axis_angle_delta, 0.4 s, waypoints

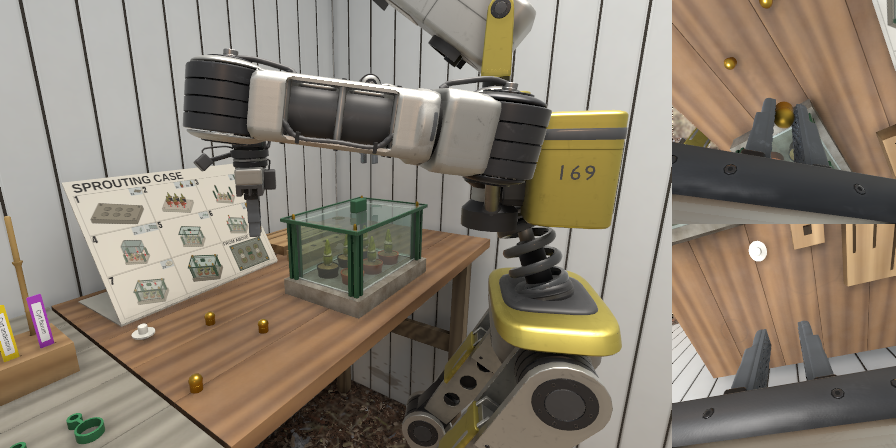R 350 -431 1062, 0 0 -100, 94 -34 0, 29. L 460 64 970, 0 0 -100, 43 -90 0, 18. Base. Camera 86 687 1156, 31 -92 -25, -95 -31 -2

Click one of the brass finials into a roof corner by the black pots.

right position: 0.0 0.1 -0.1; rotation: -0.24 -0.84 -0.49 0.4
left position: -3.6 -7.7 4.6; rotation: 0.23 0.84 0.50 0.2; gripper: 0.9
base: 0.0 0.0 0.0
